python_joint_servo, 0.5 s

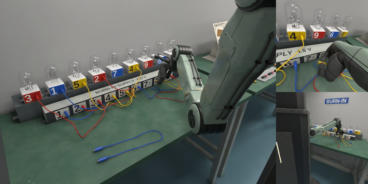R joints 63 12 101 9 -72 19, 415 -492 56, 34 10 -94, 26 -96 0, 0, tips 21 42 129, 25 66 131, 8 55 75, -14 52 67. Torso joints 645. Base. Camera 146 427 554, 33 -79 -51, -92 -39 0
arm.servo_j([1.093, 0.207, 1.756, 0.157, -1.257, 0.338])
arm.gripper.move(0.000)
arm.move_thumb(0.021, 0.042, 0.129)
arm.move_index(0.025, 0.066, 0.131)
arm.move_middle(0.008, 0.055, 0.075)
arm.move_ring(-0.014, 0.052, 0.067)
torso.move(0.645)
base.move(0.000, 0.000, 0.000)

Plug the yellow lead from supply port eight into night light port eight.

arm.servo_j([1.153, 0.366, 1.663, -0.060, -1.316, 0.602])
arm.move_thumb(0.025, 0.058, 0.120)
arm.move_index(0.028, 0.050, 0.122)
